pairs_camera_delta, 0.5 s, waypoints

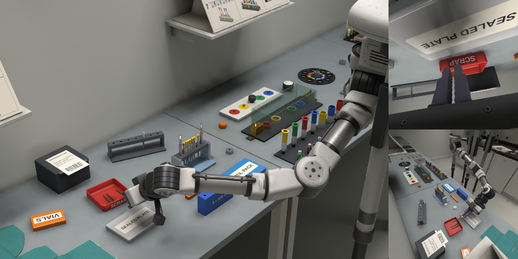R -172 191 1620, -46 30 83, -77 33 -55, 6. Base. Camera 1038, 0 -86 -51

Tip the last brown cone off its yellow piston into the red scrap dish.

position x=-11 y=-2 z=+14 rotation rx=-1.4 ry=+0.4 rz=+0.6 grip=-6 | base forward=+0 left=+0 turn_left=+0.0
